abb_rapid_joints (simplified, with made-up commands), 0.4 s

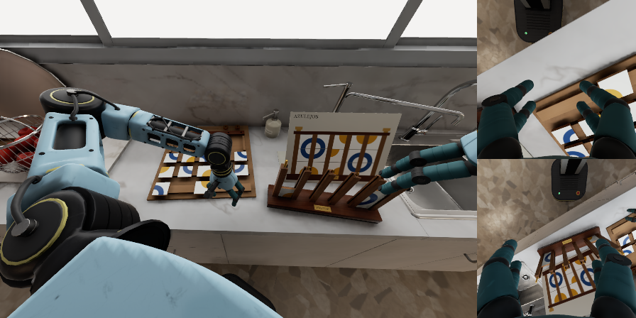R joints -37 135 68 110 -50 94 150, 380 -158 1307, 0 0 -100, 0 100 0, 112, tips 19 -66 131, 19 66 131, -19 66 131, -19 -66 131. L joints 104 69 -124 132 82 -69 -24, 341 229 1012, -2 -5 -100, -6 100 -5, 67, tips 18 41 131, 19 -41 131, -19 -41 131, -19 41 131. Torso joints 834. Base. Head 32 49. Camera 120 42 1532, 56 34 -75, 52 -85 0
T_ROB_R: MoveAbsJ [-37.2,135.4,68.2,110.4,-50.5,94.4,150.1], v10, fine, tool0;
T_ROB_R: g_MoveTo 111.7;
T_ROB_R: Set_thumb [18.6,-65.9,131.2];
T_ROB_R: Set_index [18.6,65.7,131.2];
T_ROB_R: Set_middle [-18.6,65.7,131.2];
T_ROB_R: Set_ring [-18.6,-65.7,131.2];
T_ROB_L: MoveAbsJ [103.7,69.0,-123.8,132.2,81.7,-69.2,-23.8], v10, fine, tool0;
T_ROB_L: g_MoveTo 66.6;
T_ROB_L: Set_thumb [18.3,41.3,131.2];
T_ROB_L: Set_index [18.6,-41.5,131.5];
T_ROB_L: Set_middle [-18.6,-41.2,131.3];
T_ROB_L: Set_ring [-18.6,40.8,131.5];
Set_torso [834.0];
Set_base [0.0,0.0,0.0];
Set_head [31.5,48.7];

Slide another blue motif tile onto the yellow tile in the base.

T_ROB_R: MoveAbsJ [-37.2,135.5,68.2,110.4,-50.5,94.4,150.1], v10, fine, tool0;
T_ROB_L: MoveAbsJ [104.6,81.8,-125.5,122.7,85.4,-93.2,-71.9], v300, fine, tool0;
T_ROB_L: Set_thumb [18.3,41.5,131.2];
T_ROB_L: Set_index [18.6,-41.7,131.5];
T_ROB_L: Set_middle [-18.6,-41.5,131.3];
T_ROB_L: Set_ring [-18.6,41.1,131.5];
Set_base [0.1,0.3,0.0];
